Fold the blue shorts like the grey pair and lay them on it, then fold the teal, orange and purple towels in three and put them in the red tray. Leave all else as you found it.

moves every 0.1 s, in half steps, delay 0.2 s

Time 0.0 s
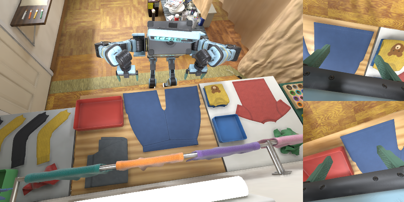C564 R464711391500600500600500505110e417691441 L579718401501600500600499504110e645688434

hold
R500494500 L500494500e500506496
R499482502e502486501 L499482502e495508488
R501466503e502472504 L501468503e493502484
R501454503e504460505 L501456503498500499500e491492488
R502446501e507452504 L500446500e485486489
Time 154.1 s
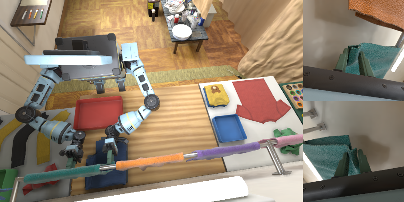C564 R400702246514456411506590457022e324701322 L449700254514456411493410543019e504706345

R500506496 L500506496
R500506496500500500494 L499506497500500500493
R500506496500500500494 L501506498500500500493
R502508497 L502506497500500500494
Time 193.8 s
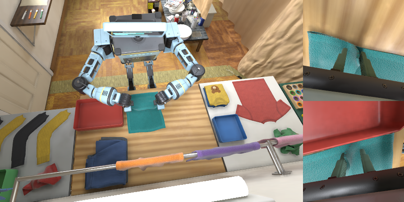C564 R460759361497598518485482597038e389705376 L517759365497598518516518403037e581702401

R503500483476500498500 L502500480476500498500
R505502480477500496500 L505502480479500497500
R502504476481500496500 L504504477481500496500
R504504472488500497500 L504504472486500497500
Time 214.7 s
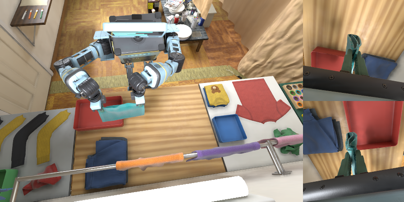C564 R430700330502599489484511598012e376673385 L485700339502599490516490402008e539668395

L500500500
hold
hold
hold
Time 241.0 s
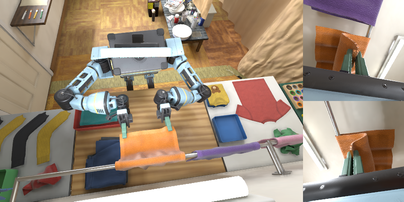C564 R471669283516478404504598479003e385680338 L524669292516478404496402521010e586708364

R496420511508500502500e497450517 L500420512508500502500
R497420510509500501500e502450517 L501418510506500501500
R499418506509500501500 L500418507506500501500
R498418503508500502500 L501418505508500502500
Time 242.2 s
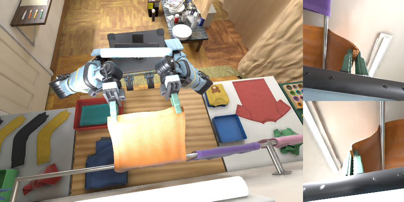C564 R470619285516499401500600499003e392657344 L525619294517499401500400501010e573672360

R500470496504500500500 L502468497
R500480496 L501478498502500501500
R501490498
hold
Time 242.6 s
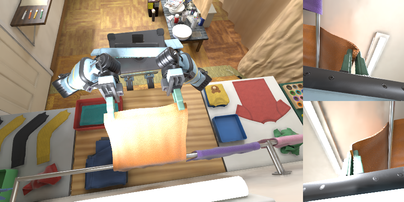C564 R470611284517503401499600503003e397654344 L525611293517503401500400497010e569664361

hold
hold
hold
hold
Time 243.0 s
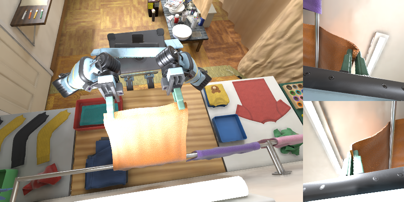C564 R470610284517503401499600503003e398653344 L525610294516503401501400497010e568663361

hold
hold
hold
hold
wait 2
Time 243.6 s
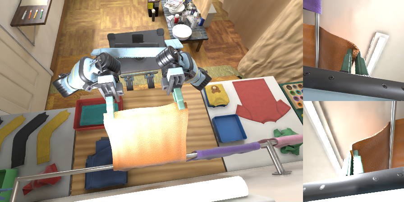C564 R470610284517503401499600503003e398653344 L525610294516503401501400497010e568663361

hold
B494500500
B482500500
B467501500
R498492515500500500500 B454501500
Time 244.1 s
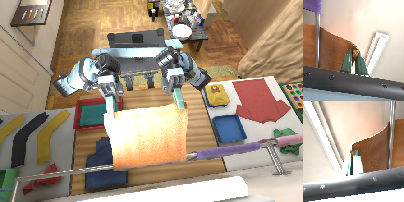C564 R470610285516503401499600503003e398653345 L525610294516504401501400496010e568663362

R499494513 B445501500
B441501500
B440501500
B443501501
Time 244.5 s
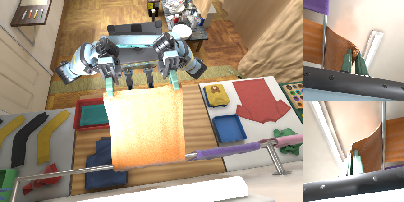C564 R466610306517503401499600503003e395653363 L522610315516503401501400497010e565663380

B451501501
B462501500
B476501500
B491500500
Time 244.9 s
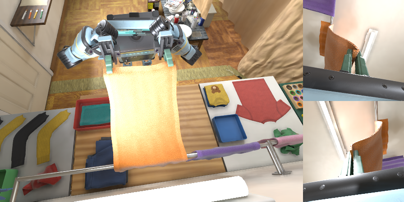C564 R463609330517503401499600503003e392653387 L518609340517503401501400497010e562663404

hold
hold
hold
hold
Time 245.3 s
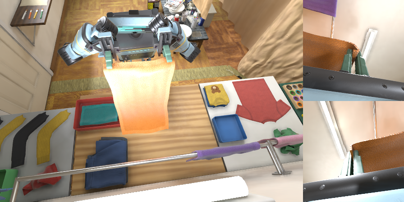C564 R462610333517504401499600503003e391653393 L518610342517504401501400497010e561663410

hold
hold
hold
hold
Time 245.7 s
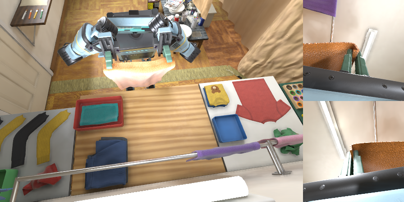C564 R462610333517503401499600503003e391653393 L518610342517503401501400497010e561663410

hold
hold
hold
hold
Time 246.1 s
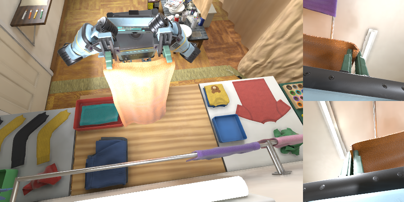C564 R462610333517503401499600503003e391653393 L518610342517503401501400497010e561663410

hold
hold
hold
hold
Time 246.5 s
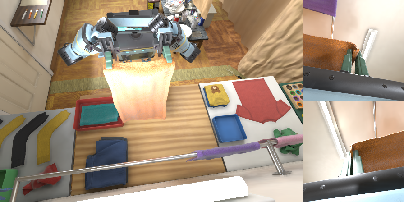C564 R462610333517503401499600503003e391653393 L518610342517503401501400497010e561663410

hold
hold
hold
hold
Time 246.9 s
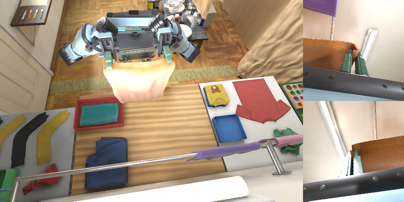C564 R462610333517503401499600503003e391653393 L518610342517503401501400497010e561663410

hold
hold
hold
hold
